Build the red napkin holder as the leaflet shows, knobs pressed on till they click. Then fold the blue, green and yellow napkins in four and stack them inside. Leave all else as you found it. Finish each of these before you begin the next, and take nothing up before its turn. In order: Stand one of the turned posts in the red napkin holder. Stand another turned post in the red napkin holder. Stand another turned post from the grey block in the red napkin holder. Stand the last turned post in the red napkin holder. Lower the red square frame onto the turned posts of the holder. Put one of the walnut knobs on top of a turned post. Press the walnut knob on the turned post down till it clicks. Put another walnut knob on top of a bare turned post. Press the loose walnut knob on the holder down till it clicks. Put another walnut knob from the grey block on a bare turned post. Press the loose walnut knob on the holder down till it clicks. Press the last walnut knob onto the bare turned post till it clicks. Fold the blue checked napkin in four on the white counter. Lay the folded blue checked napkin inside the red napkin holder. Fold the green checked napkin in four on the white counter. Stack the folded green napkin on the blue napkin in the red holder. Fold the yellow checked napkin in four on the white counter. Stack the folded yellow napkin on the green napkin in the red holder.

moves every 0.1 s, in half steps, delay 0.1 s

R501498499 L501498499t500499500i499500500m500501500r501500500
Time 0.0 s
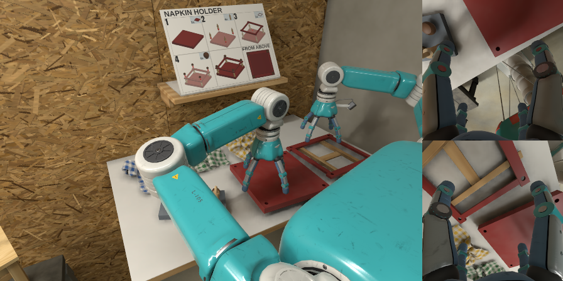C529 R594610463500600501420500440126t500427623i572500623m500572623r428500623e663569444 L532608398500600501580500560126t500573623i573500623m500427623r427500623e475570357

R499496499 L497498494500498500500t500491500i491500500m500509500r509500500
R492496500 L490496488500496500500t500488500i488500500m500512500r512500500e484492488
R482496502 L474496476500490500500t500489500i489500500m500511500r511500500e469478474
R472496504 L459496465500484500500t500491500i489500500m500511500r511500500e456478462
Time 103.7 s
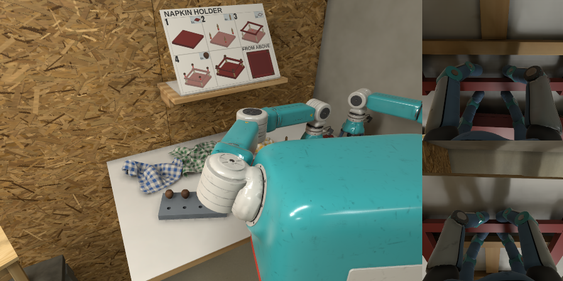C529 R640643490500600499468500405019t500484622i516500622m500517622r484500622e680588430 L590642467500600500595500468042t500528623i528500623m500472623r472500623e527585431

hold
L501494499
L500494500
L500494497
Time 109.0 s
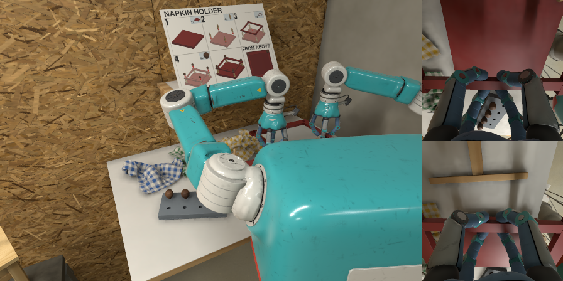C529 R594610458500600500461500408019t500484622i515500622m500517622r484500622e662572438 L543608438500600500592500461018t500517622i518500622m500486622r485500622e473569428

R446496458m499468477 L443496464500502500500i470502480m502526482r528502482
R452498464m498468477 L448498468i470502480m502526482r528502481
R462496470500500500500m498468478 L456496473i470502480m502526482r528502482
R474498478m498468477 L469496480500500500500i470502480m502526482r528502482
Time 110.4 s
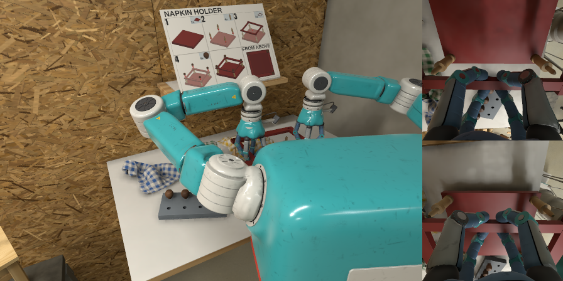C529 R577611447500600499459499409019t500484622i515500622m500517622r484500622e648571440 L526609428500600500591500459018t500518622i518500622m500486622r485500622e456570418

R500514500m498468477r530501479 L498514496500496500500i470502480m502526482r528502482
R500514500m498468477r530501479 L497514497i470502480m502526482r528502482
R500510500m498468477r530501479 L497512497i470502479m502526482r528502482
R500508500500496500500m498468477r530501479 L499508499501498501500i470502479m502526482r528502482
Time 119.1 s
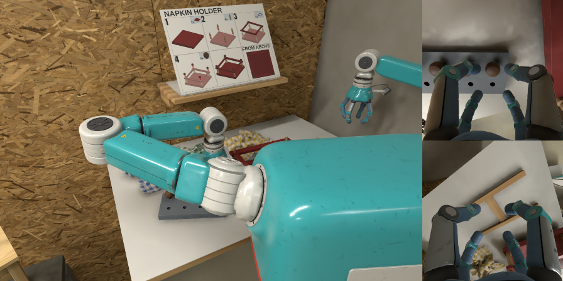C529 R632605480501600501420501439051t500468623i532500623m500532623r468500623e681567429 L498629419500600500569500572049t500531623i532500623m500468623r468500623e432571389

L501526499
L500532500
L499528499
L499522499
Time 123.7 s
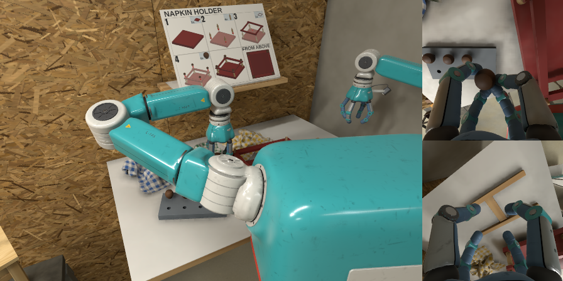C529 R632605480501600501420501439051t500468623i532500623m500532623r468500623e681567429 L505608423500600500569500572005t500511620i529500625m500492619r497500617e438563397

L571488544t502492496i459500474m510511494r509500494
L571490547t502492496m510511494r509501493
L569494550t502492496m510510494
L567496551t502492495i460500474m510510494r510501493
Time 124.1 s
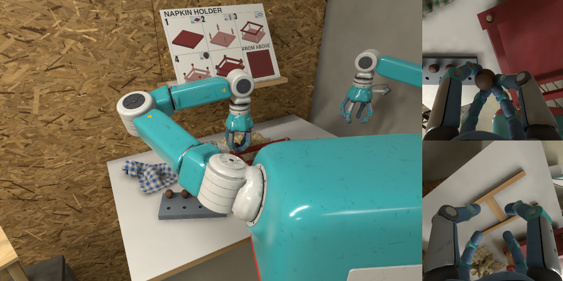C529 R632605480501600501420501440051t500468623i532500623m500532623r468500623e681567429 L522605434500600499569501572005t500511620i529500625m500492619r497500617e455564417

L566498553t502492495m510510494r510501493
R500496497 L567498554t502492495m510510494r510501493
L567498554t502493496i460500475m510510495r510501493
L566498553t502493496m510510495r510501493
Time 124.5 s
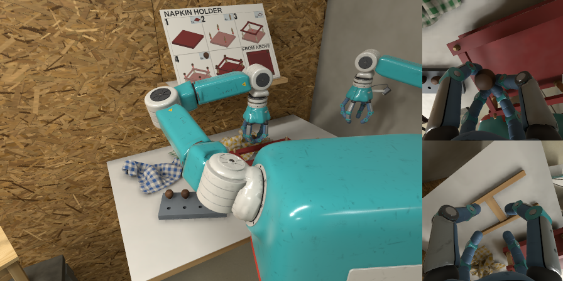C529 R632605480501600501420501440051t500468623i532500623m500532623r468500623e681567429 L535605445500600499569501572005t500510620i529500625m500492619r497500617e467565425

L566498553t502493496m510510495r510501493
L566498553t502493496i460500474m510510495r510501493
L566498553t502491495i458501472m510511493r512501491
L566498553t502492496i460501474m510510495r511501492
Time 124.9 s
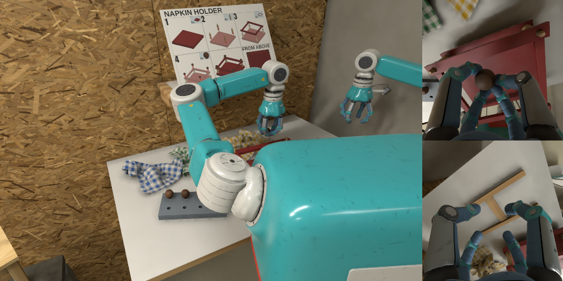C529 R632605480501600501420501440051t500468623i532500623m500532623r468500623e681567428 L551605458500600499569501572005t500511620i529500625m500492619r497500617e488565432

L563498550t502491495i459501473m510511494r512501491
L556498546t502491495m510511494r512501491
L544496535t502489493i456501468m510514491r515501488
L531496523t502490494i458501471m510513493r513501490
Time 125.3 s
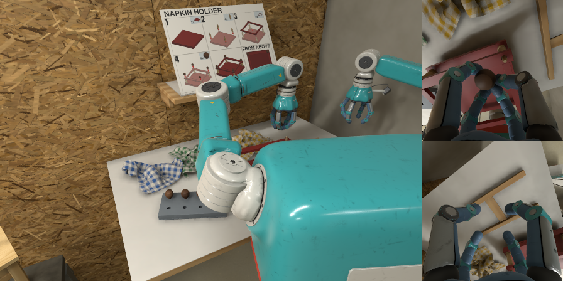C529 R632605480501600501420501440051t500468623i532500623m500532623r468500623e681567428 L564605469500600499569501572005t500510620i529500625m500492619r497500617e504565434

L516496512t502493496i461501476m510509495r511502492
Lt502493496m509509495r510502492
Lt502493496i461501476m509509495r511502492
Lt502493496i460501474m509509495r511502492
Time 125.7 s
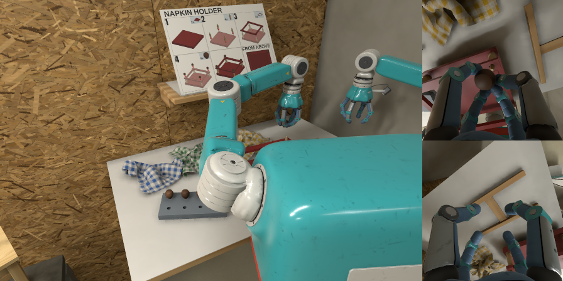C529 R632605480501600501420501440051t500468623i532500623m500532623r468500623e681567428 L567605472500600500569500572005t500510620i529500625m500492619r497500617e507564433

Lt502493496i459501474m509509495r511502492
L500498497501498501500t502493496i460501474m509509495r511502492
L500500497504500501500t502493496i460501475m509509496r511502492
L504502496507500501500t502493496i460501475m509509496r511502492
L504504493509500502500t502493496m509509495r511502491
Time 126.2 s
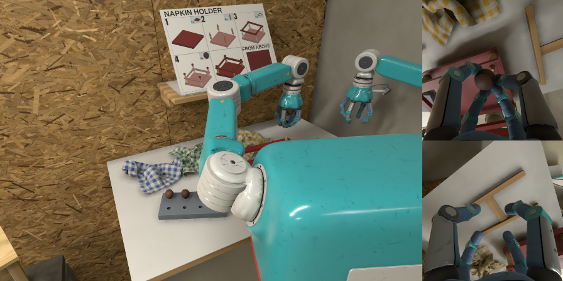C529 R632605480501600501420501440051t500468623i532500623m500532623r468500623e681567428 L567605472500600501569500572005t500511620i529500625m500492619r497500617e507564433

L504506493510500504500t502493496i460501474m509509495r511502491
L504508493513500504500t502493496i460501474m509509495r511502491
L505508491514500505500t502493496m509509495r511502491
L504508490514500505500t502493496i460501475m509509495r511502492
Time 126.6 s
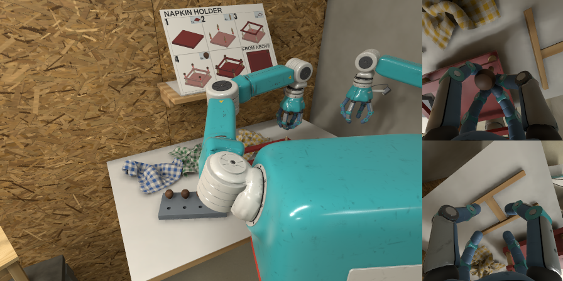C529 R632605480501600500420501440051t500468623i532500623m500532623r468500623e681567428 L568607471497599510569495572005t500511620i529500625m500492619r497500617e506564434

L505506491514500505500t502493496i460501475m509508495r511503492
L504508493514500505500t502492496i460501475m509508496r511503492
L505508491513500504500t502492496i460501474m509508495r511503491
L505506491513500504500t502493496i460501474m509508496r511503492
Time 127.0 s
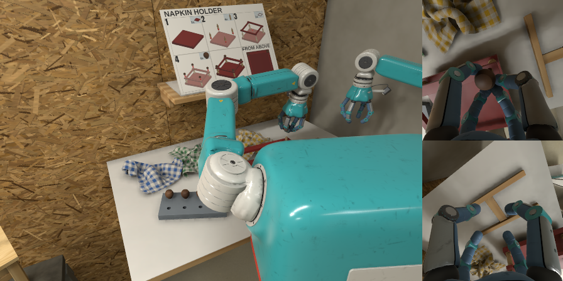C529 R632605480501600501420501440051t500468623i532500623m500532623r468500623e681567428 L569609470493598519569491571005t500511620i529500625m500491619r497500617e505564433

L504504493511500502500t502493496m509508496r511503492
L501502496507500501500t502492496i460501475m509508496r511503492
L500500497504500501500t502493496i460501475m509508496r511503492
L500500497t502493496i460501475m509509496r511503492
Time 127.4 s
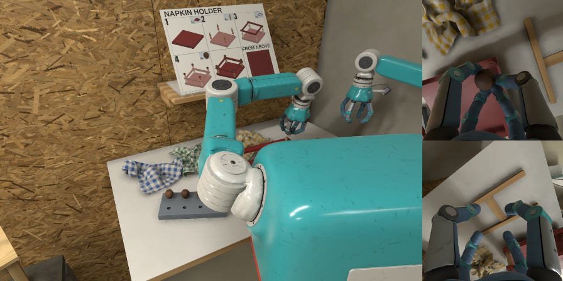C529 R632605480501600501420501440051t500468623i532500623m500532623r468500623e681567429 L570611469491596527570486571006t500510620i529500625m500491619r497500617e505563433

Lt502492496i460501474m509508496r511503491
Lt502492496i460501474m509509496r511503491
Lt502493496m509509495r511503491
L500498497t502493496i460501475m509509496r511503492
L500502497t502492496i460501475m509509496r511503492
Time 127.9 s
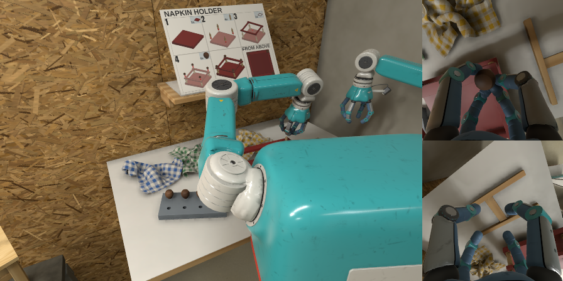C529 R632605480501600501420501440051t500468623i532500623m500532623r468500623e681567428 L570611469491596528570486570006t500510620i529500625m500491619r497500617e505564433

L500504497t502492496m509508496r511503492
L500506497t502492496m509509495r512503491
L500506497t502492496m509509495r512504491
L500504497t502492496m509509495r512504491
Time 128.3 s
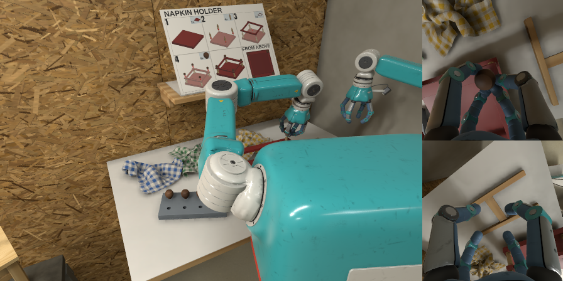C529 R632605480501600501420501439051t500468623i532500623m500532623r468500623e681567428 L570612469491596528570486570005t500510620i529500625m500491619r497500617e505564434

L499504499t502492496m509508496r512504491
L499504499t502492496m509508496r512504491
L500504497t502492496m509508496r512504491
L500504497t502492495m509508495r512504491
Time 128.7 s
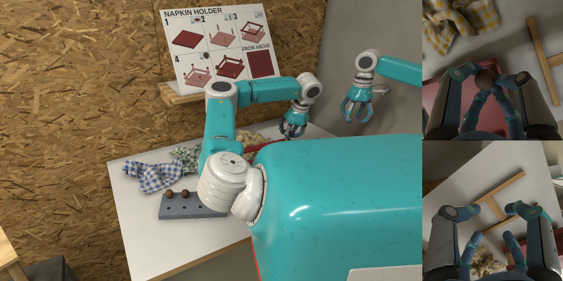C529 R632605480501600501420501440051t500468623i532500623m500532623r468500623e681567428 L570614469491596528570486570005t500510620i529500625m500491619r497500617e505565434

L501504499t502492495m509508496r512504491
L501504499t502492495m509508496r512504491
L500504497t502492496m509508496r512504491
L500504497t502493496m509508496r512504491
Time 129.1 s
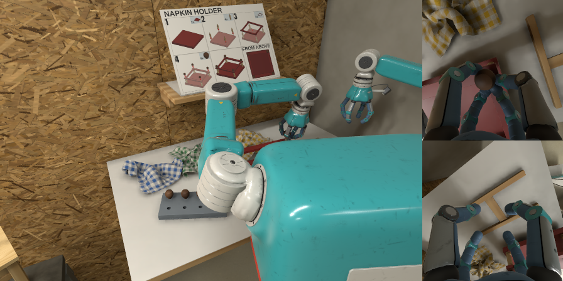C529 R632605480501600501420501440051t500468623i532500623m500532623r468500623e681567428 L570616468491596528570486570005t500510620i529500625m500491619r497500617e505566434

L500504500t502493496m509508496r512504491
L500504500t502492496m509508496r512504491
L500504497t502492496m509508496r512504491
L500506497t502492496m509508496r512504491
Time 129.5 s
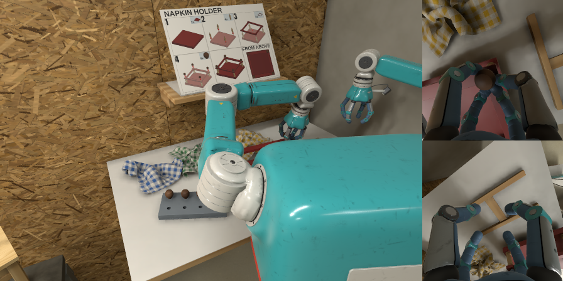C529 R632605480501600501420501440051t500468623i532500623m500532623r468500623e681567428 L570617469491596528570486570006t500510620i529500625m500491619r497500617e505567434

Lt502492496m509508496r512504491
Lt502490493i457500470m509511493r514504488
L499498499t502487492i455500466m509514492r517504486
Lt503487492i455500467m510514492r517504486
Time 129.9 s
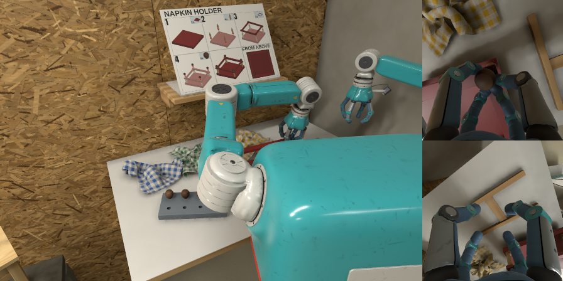C529 R632605480501600501420501440051t500468623i532500623m500532623r468500623e681567429 L570618468491596528570486570005t500510620i529500625m500492619r498500617e505567434

Lt503488493m510513493r516504487
L500498497t503488492m510513493r516504487
Lt503488492m510512493r515504487
Lt503488492m510513493r515504487
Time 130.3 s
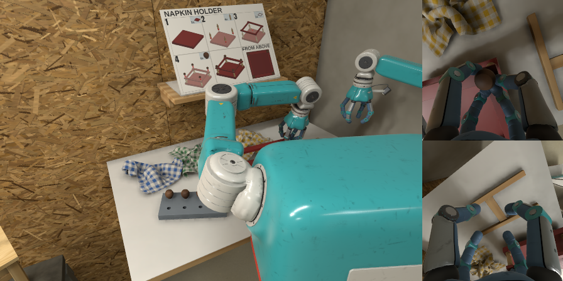C529 R632605480501600501420501440051t500468623i532500623m500532623r468500623e681567429 L570618468491596528570486570005t500510620i529500625m500492619r498500616e505567434

Lt501494497i473500488m503507497r508502494
Lt500500501i499500500m500501500r501500500
Lt500502500i501500500m500499500r498500500
Lt500503500i502500500m500497500r497500500
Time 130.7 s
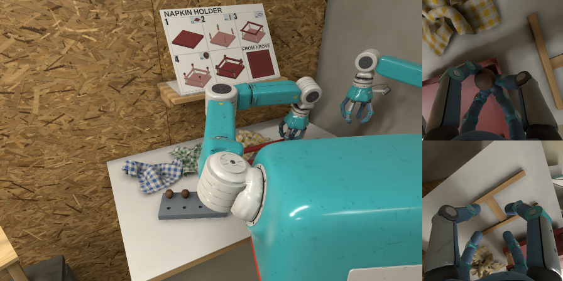C529 R632605480501600501420501439051t500468623i532500623m500532623r468500623e681567429 L570617468491596528570486570006t500511620i531500625m500492619r497500617e505567434

Lt500503499i502500499m500496500r496500500
Lt500510501i505500499m500488502r485500503
Lt500517502i508500498m500481503r479500505
Li504500498m500483503r479500505
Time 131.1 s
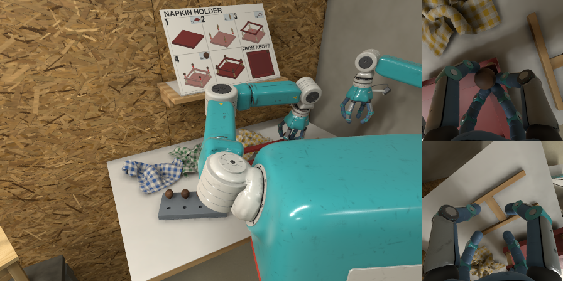C529 R632605480501600501420501440051t500468623i532500623m500532623r468500623e681567429 L570618468491596528570486570018t500518620i535500624m500486619r490500618e505567434

Lt500509502i499500499m500483504r485500504
Lt500504501i494500499m500490502r490500502
Li493500500m500496501r494500501
Lr497500501
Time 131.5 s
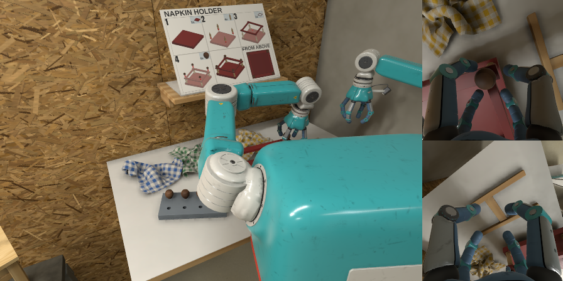C529 R632605480501600500420501440051t500468623i532500623m500532623r468500623e681567429 L570618468491596528570486570048t500530623i535500623m500469623r472500622e505567434

L500494500m500501500
L500492500
L499490499497500500500
L497490500496500499500
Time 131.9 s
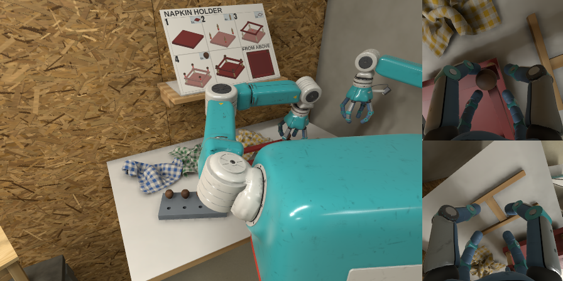C529 R632605480501600501420501440051t500468623i532500623m500532623r468500623e681567428 L570617469491596528570486570048t500531623i531500623m500469623r470500623e505567434

L496490502493500496500
L496492502488500495500
L494494503486500495500
L494496503484500496500
